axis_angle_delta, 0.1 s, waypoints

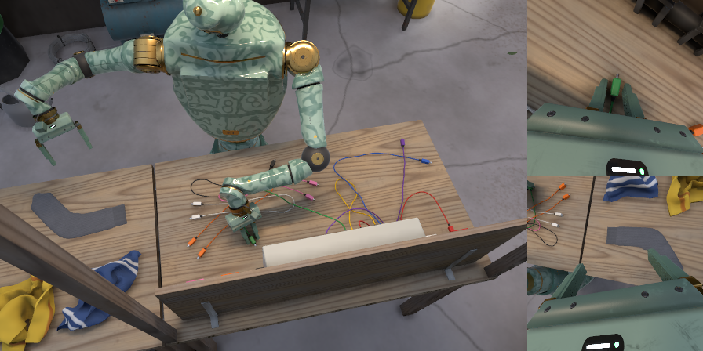R 341 -491 264, 42 30 -86, 58 -82 0, 110. L 509 99 16, 48 30 -82, 55 -83 2, 28. Base. Camera 988 181 1320, -49 -4 -87, -6 100 -1

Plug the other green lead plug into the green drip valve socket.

right position: 0.1 0.0 0.0
left position: 0.0 0.0 0.0; rotation: 0.86 0.24 -0.45 0.3; gripper: 0.0
